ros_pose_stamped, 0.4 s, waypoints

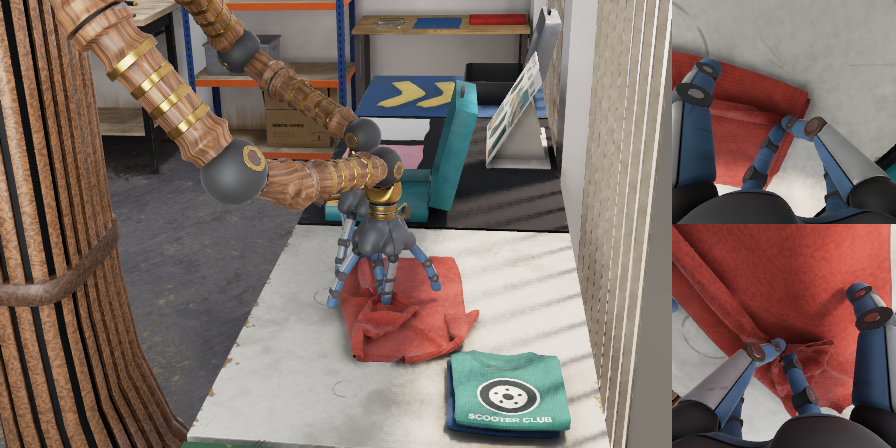R 570 98 38, 0 0 -100, 40 -92 0, 0, tips 0 -10 182, 115 0 177, 0 7 183, -115 0 177. L 508 321 32, 0 0 -100, -91 43 0, 0, tips 0 9 180, 116 0 177, 0 -10 179, -116 0 177. Base. Camera 716 -1584 911, -13 91 -39, 99 13 -3
right_pose: {position: {x: 0.5702, y: 0.0983, z: 0.0385}, orientation: {x: -0.979, y: -0.203, z: 0.000, w: 0.000}}
right_gripper: {position: 0.0000}
right_thumb: {thumb_x: 0.0000, thumb_y: -0.0104, thumb_z: 0.1818}
right_index: {index_x: 0.1154, index_y: 0.0001, index_z: 0.1771}
right_middle: {middle_x: -0.0001, middle_y: 0.0072, middle_z: 0.1826}
right_ring: {ring_x: -0.1154, ring_y: 0.0000, ring_z: 0.1771}
left_pose: {position: {x: 0.5081, y: 0.3210, z: 0.0317}, orientation: {x: 0.536, y: -0.844, z: 0.001, w: 0.000}}
left_gripper: {position: 0.0000}
left_thumb: {thumb_x: 0.0000, thumb_y: 0.0088, thumb_z: 0.1799}
left_index: {index_x: 0.1159, index_y: -0.0001, index_z: 0.1770}
left_middle: {middle_x: 0.0004, middle_y: -0.0097, middle_z: 0.1793}
left_ring: {ring_x: -0.1157, ring_y: 0.0001, ring_z: 0.1772}
base: {forward: 0.0000, left: 0.0000, turn_left: 0.000}

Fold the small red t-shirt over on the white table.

right_pose: {position: {x: 0.5546, y: 0.0826, z: 0.0538}, orientation: {x: -0.979, y: -0.205, z: 0.003, w: -0.002}}
right_thumb: {thumb_x: 0.0000, thumb_y: 0.0282, thumb_z: 0.1524}
right_index: {index_x: 0.1150, index_y: 0.0001, index_z: 0.1772}
right_middle: {middle_x: 0.0000, middle_y: -0.0469, middle_z: 0.1382}
right_ring: {ring_x: -0.1153, ring_y: 0.0000, ring_z: 0.1771}
left_pose: {position: {x: 0.5078, y: 0.3208, z: 0.0321}, orientation: {x: 0.535, y: -0.845, z: 0.001, w: -0.001}}
left_thumb: {thumb_x: 0.0000, thumb_y: -0.0254, thumb_z: 0.1546}
left_index: {index_x: 0.1157, index_y: -0.0001, index_z: 0.1771}
left_middle: {middle_x: 0.0001, middle_y: 0.0353, middle_z: 0.1407}
left_ring: {ring_x: -0.1156, ring_y: 0.0001, ring_z: 0.1773}
base: {forward: 0.0000, left: -0.0001, turn_left: 0.000}
